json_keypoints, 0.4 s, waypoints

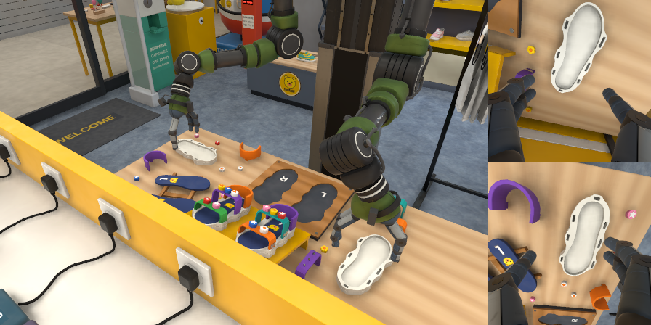R 409 -357 83, 0 0 -100, -97 -23 0, 103, tips 0 -61 145, 12 60 146, -12 60 146. L 545 319 103, 0 0 -100, -19 98 0, 103, tips 0 61 146, 12 -60 147, -12 -60 147. Base. Camera 1103 439 691, -64 -51 -57, -60 80 -3
{"right": {"points": [409.1, -357.3, 202.6, 468.7, -342.5, 82.5, 348.8, -371.2, 82.7], "thumb": [0.0, -60.6, 145.3], "index": [11.5, 59.8, 146.3], "middle": [-11.5, 59.8, 146.3]}, "left": {"points": [544.9, 319.5, 223.4, 532.8, 379.6, 103.3, 556.7, 258.9, 103.5], "thumb": [0.0, 60.5, 145.6], "index": [11.5, -59.6, 146.8], "middle": [-11.5, -59.6, 146.8]}, "base": [0.0, 0.0, 0.000]}

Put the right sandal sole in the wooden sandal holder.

{"right": {"points": [379.1, -354.8, 162.9, 440.5, -358.7, 42.8, 317.2, -351.7, 43.0], "thumb": [0.0, -60.7, 145.3], "index": [11.5, 59.4, 147.0], "middle": [-11.5, 59.4, 147.0]}, "left": {"points": [519.6, 319.2, 172.8, 523.1, 380.9, 52.9, 516.8, 257.8, 52.7], "thumb": [0.0, 60.8, 145.6], "index": [11.5, -59.8, 146.7], "middle": [-11.5, -59.8, 146.7]}, "base": [0.2, 0.1, 0.000]}
